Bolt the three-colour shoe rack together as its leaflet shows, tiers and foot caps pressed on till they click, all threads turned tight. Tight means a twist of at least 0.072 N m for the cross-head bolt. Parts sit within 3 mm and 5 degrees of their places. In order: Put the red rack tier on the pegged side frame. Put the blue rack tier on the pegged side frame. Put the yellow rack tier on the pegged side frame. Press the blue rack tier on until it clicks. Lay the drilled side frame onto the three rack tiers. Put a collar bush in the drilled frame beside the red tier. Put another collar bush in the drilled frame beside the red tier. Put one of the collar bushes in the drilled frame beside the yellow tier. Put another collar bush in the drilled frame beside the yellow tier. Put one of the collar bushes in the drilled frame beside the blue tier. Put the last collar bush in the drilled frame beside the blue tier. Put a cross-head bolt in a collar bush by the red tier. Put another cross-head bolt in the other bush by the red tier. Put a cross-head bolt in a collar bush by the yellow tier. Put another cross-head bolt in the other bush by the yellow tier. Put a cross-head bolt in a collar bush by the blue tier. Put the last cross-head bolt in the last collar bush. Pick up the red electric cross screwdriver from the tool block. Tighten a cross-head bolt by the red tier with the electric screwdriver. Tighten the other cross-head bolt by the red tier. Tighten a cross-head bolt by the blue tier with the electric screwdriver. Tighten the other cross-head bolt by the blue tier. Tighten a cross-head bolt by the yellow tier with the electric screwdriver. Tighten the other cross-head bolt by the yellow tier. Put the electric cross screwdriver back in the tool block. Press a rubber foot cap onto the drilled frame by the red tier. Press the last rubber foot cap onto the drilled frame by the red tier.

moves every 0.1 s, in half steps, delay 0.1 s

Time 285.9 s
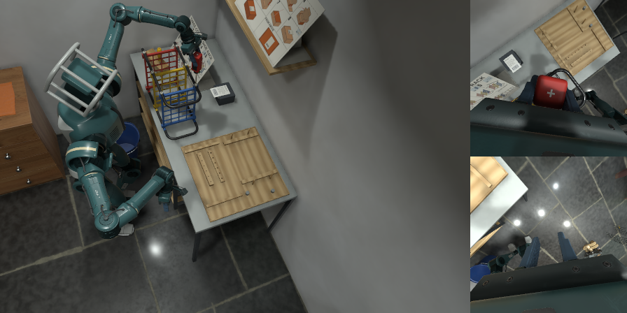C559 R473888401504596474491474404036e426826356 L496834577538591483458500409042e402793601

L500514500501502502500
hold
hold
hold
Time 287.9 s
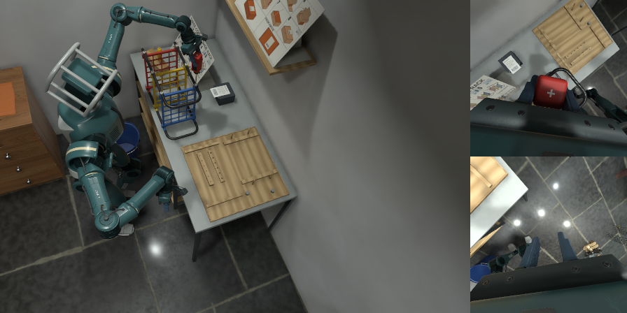C559 R473888401504596474491474404036e426826356 L496835577538591481454500411042e403794601

L500508500501502502500
hold
hold
L500508500499502503500
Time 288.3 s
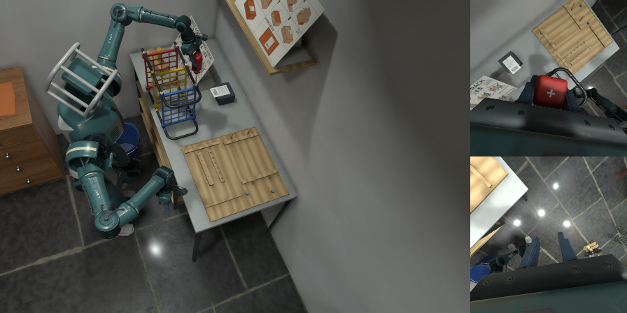C559 R473888401504596474491474404036e426826356 L496835577537591481454501411042e403794601

hold
hold
L500508500501502502500
hold
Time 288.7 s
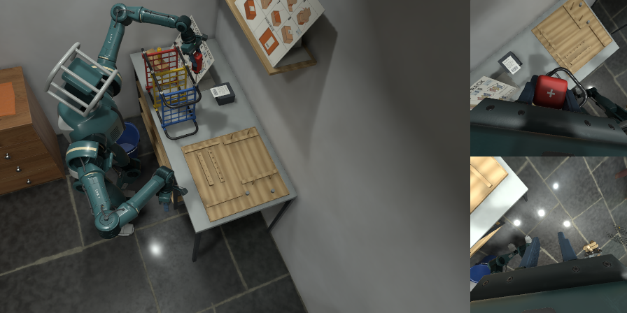C559 R473888401504596474491474404036e426826356 L496835577537591481453500412042e403794601

hold
hold
L500508500499502503500
hold
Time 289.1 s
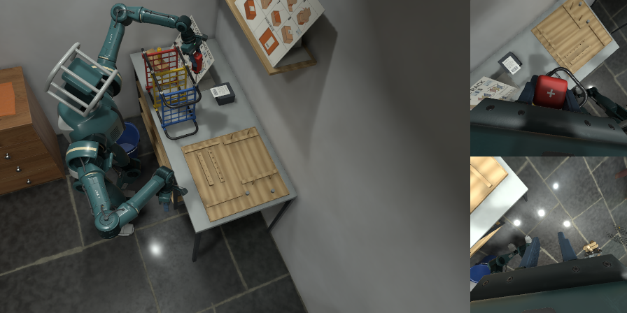C559 R473888401504596474491474404036e426826356 L496835577537591481452501412042e403794601

hold
L500508500
L500508500501502502500
hold
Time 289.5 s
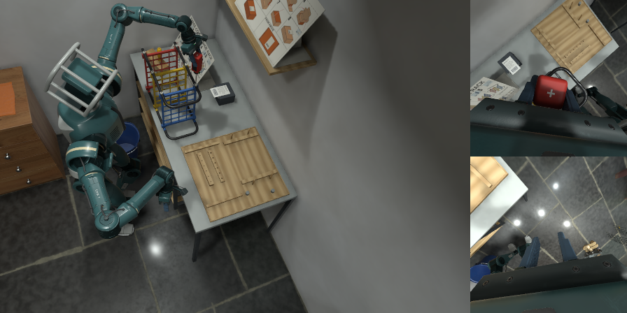C559 R473888401504596474491474404036e426826356 L496835577537591480452500412042e403794601

hold
L500508500499502503500
hold
hold
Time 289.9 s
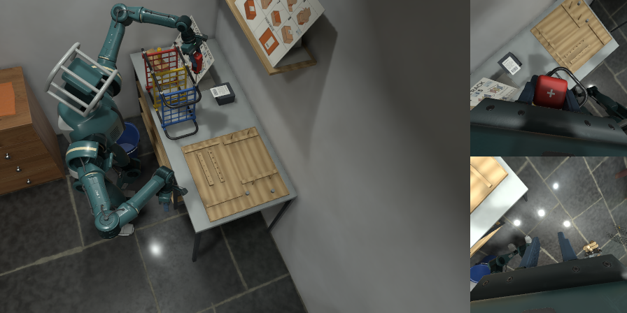C559 R473888401504596474491474404036e426826356 L496835577536591480451501413042e403794601

hold
L500508500500502500500
hold
L500508500499502503500
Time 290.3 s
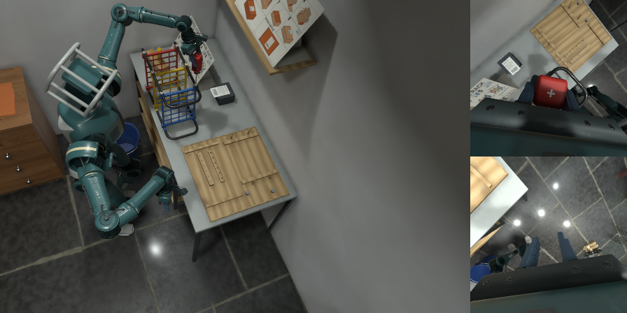C559 R473888401504596474491474404036e426826356 L496835577536591480450501413042e403794601

L502508499499502503500
hold
hold
hold
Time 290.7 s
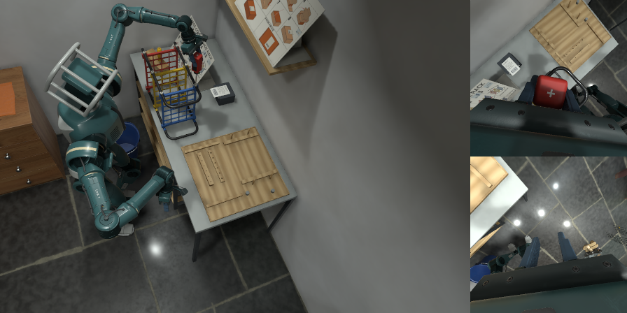C559 R473888401504596474491474404036e426826356 L496835577536591479449501414042e404795601

L500506500500502500500
hold
hold
L500506500499502503500
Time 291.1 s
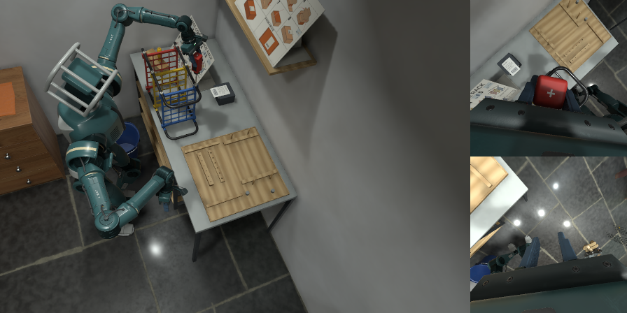C559 R473888401504596474491474404036e426826356 L496835577536591479449501414042e403795602

hold
L500498500500500500500
hold
hold
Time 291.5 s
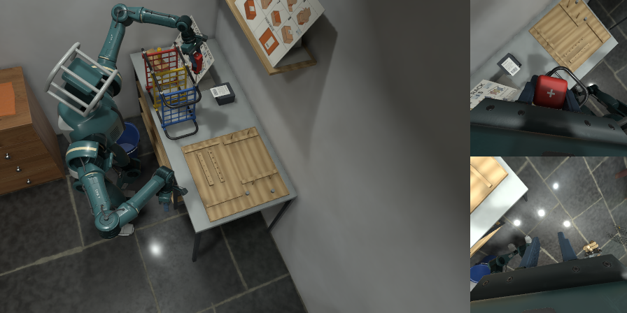C559 R473888401504596474491474404036e426826356 L496835577536591479449501414042e403795602

hold
hold
hold
L500498500500494500500
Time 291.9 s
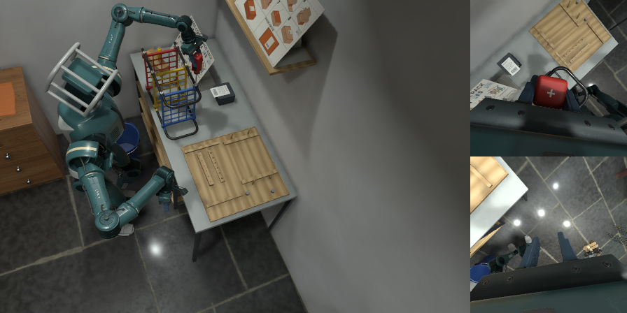C559 R473888401504596474491474404036e426826356 L496835577536591479449500414042e403795602

L501498502500488500500
L501498502500486500500
L500496500500488500500
L500494500
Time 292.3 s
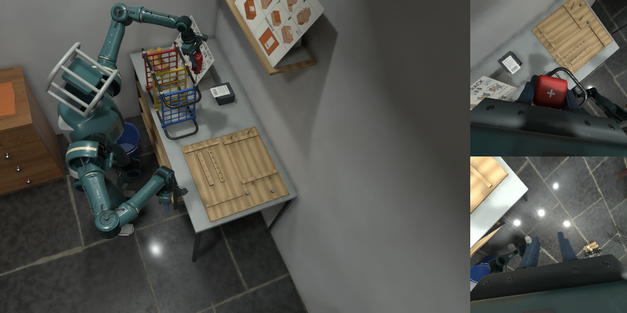C559 R473888401504596474491474404036e426826356 L497835577537591482456500410042e403794601

L500486500
L497470499500498500500
L495458497501498497500
L489466491503496497500
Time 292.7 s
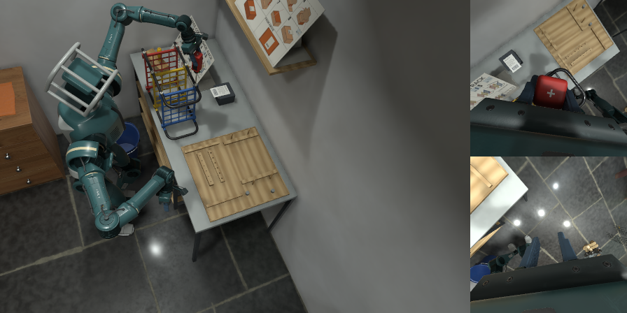C559 R473888401504596474491474404036e426826356 L496831577538591483458500409042e402792600

L480484486503492497500
L464506476505486496500
L449518467507484496500
L430512462510484499500
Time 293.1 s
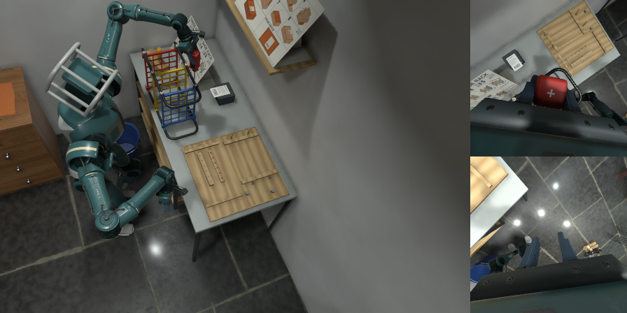C559 R473888401504596474491474404036e426826356 L491830573541590489465504407042e396790600

L416500465511486501500
L406498471506490500500
L399500475500494500500
L402494474494498502500
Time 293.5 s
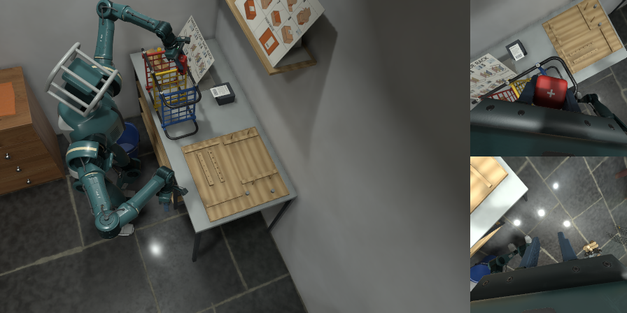C559 R473888401504596474491474404036e426826356 L476830567542591497472510404042e386790601

L411486469492502503500
L427480466489504506500
L443482469489506506500
L463498479491504505500
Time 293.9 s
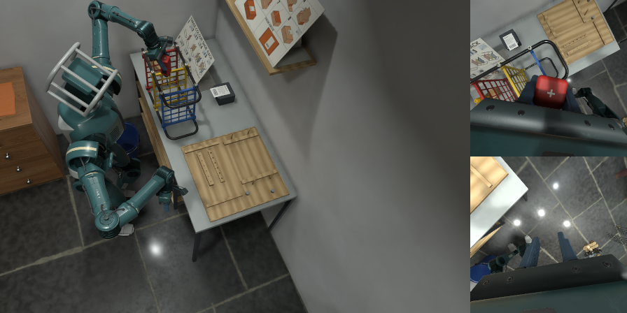C559 R473888401504596474491474404036e426826356 L456827559541591491471504404042e374798606

L481512487494502502500
L494512494
hold
hold
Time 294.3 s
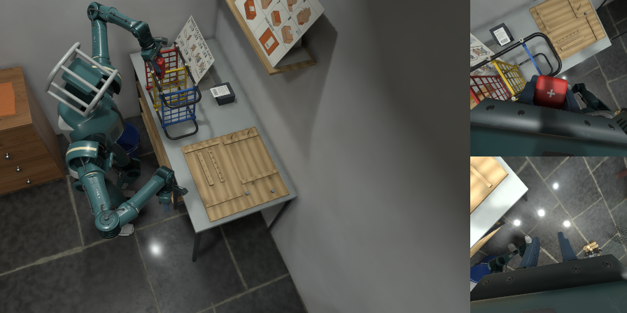C559 R473888401504596474491474404036e426826356 L453829557539591488470500405042e374801607

L498498501
hold
L500500500
L500506500
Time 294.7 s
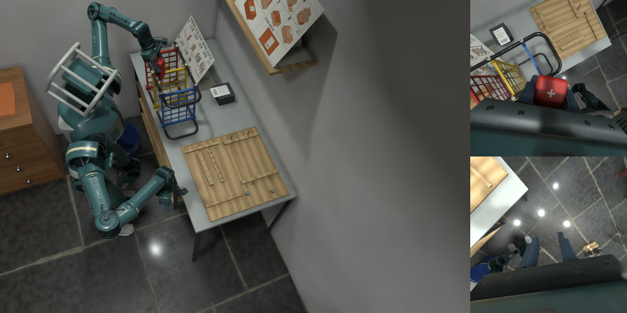C559 R473888401504596474491474404036e426826356 L452829557539591488470500405042e374801607

L499514498
L499514498
L500512500
L500508500
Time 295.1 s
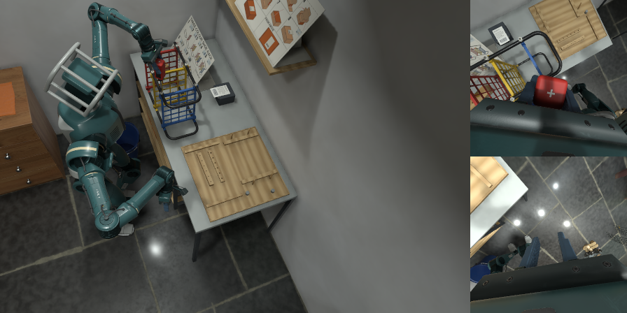C559 R473888401504596474491474404036e426826356 L453832557539591488470500405042e374802608

L500508500
L500506500
L500506500
hold
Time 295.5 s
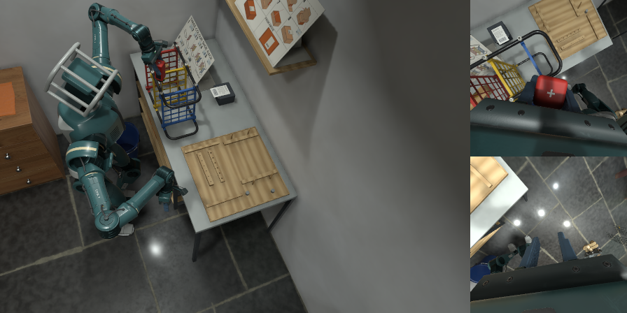C559 R473888401504596474491474404036e426826356 L452833557539591488470500405042e374803609

hold
hold
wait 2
L501508502500502500500
L500510500
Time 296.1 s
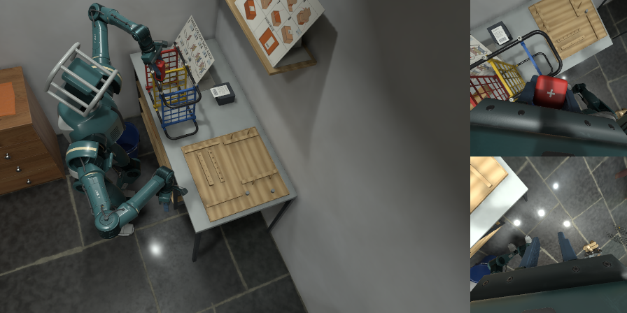C559 R473888401504596474491474404036e426826356 L453834557539591487470500405042e374804609

hold
hold
L503510501500502500500
hold
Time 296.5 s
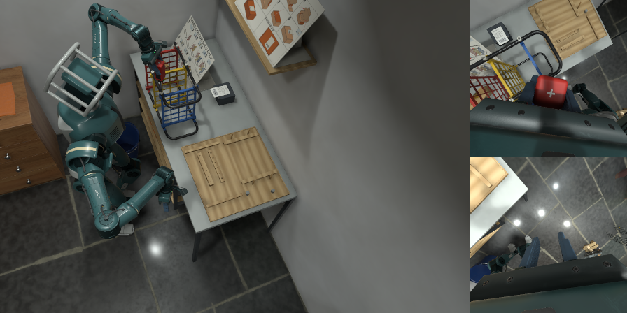C559 R473888401504596474491474404036e426826356 L452834557540591487469500405042e374804609

L503512501
L503512501500502500500
hold
hold
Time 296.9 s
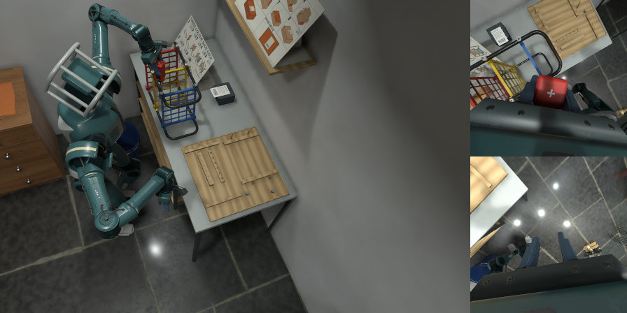C559 R473888401504596474491474404036e426826356 L452834557540591487468500405042e374804609

hold
L502512499500502500500
hold
hold
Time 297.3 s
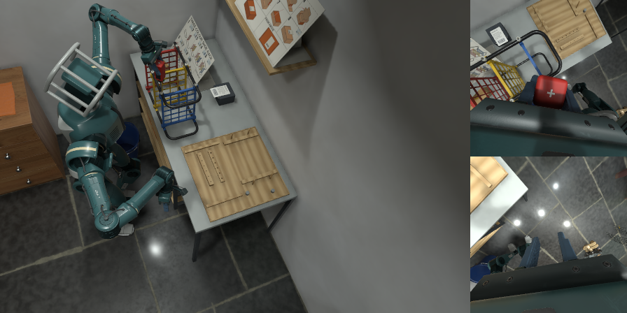C559 R473888401504596474491474404036e426826356 L452834557540591486467500405042e374805609

hold
L503512501500502500500
hold
L503510501500502500500
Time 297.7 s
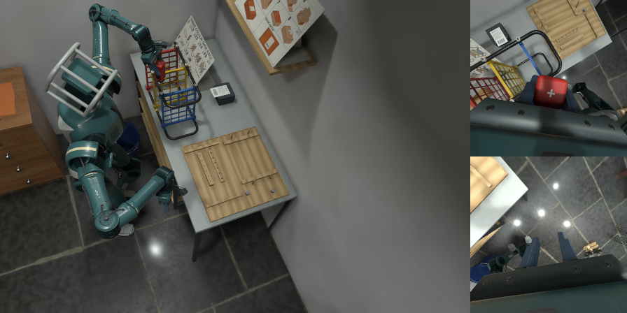C559 R473888401504596474491474404036e426826356 L452834556540591486467500406042e374805609

hold
L503508501500502500500
L502506499
hold
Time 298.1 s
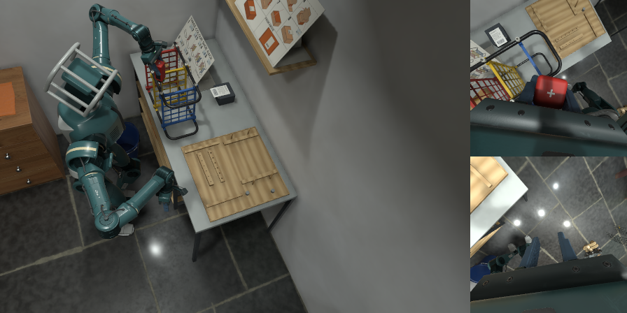C559 R473888401504596474491474404036e426826356 L452834557539591485465500406042e375805610

L502506499500502500500
hold
hold
hold
